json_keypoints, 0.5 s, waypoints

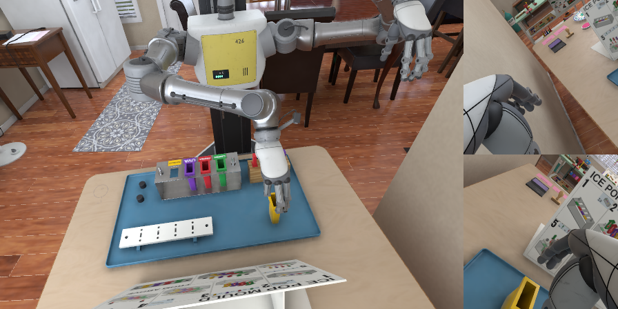R 732 45 859, -1 -1 -100, 100 0 -1, 90, tips 10 -2 134, 26 103 136, 7 104 135, -11 44 71. L 539 406 1086, 0 0 -100, -100 0 0, 104, tips 9 10 133, 25 -112 135, 7 -113 135, -11 -113 131. Base. Camera 1146 -93 1403, -73 5 -68, 12 99 -6
{"right": {"points": [732.6, 46.1, 979.0, 677.0, 45.0, 859.3, 786.6, 45.1, 858.6], "thumb": [10.0, -2.0, 134.1], "index": [26.1, 103.4, 135.8], "middle": [7.0, 104.4, 135.0], "ring": [-11.0, 43.8, 70.9]}, "left": {"points": [539.7, 405.9, 1205.8, 477.4, 405.7, 1086.0, 601.1, 405.8, 1085.6], "thumb": [8.8, 9.9, 133.1], "index": [24.9, -112.5, 134.8], "middle": [6.5, -112.6, 135.3], "ring": [-11.4, -113.3, 131.3]}, "base": [0.0, 0.0, 0.000]}

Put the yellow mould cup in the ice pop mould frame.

{"right": {"points": [732.7, 45.3, 971.5, 682.5, 44.6, 851.5, 782.7, 44.7, 851.5], "thumb": [11.0, 3.5, 134.1], "index": [25.1, 97.9, 135.8], "middle": [7.0, 96.7, 135.6], "ring": [-10.9, 43.7, 70.8]}, "left": {"points": [539.6, 406.0, 1205.8, 477.4, 405.7, 1086.0, 601.1, 405.8, 1085.6]}}
